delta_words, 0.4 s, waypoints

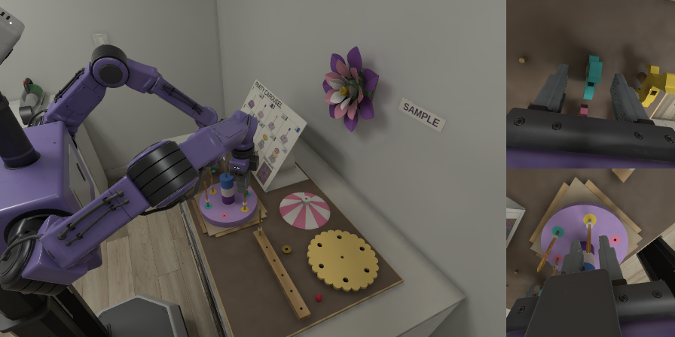R -34 601 664, 0 100 0, -28 0 -96, 24. L -171 703 902, 0 100 0, -92 0 -38, 57. Camera 755, 0 63 78, 100 1 0

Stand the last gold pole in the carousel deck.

R right 15 up 43 near 29 tipaway 0 L right 0
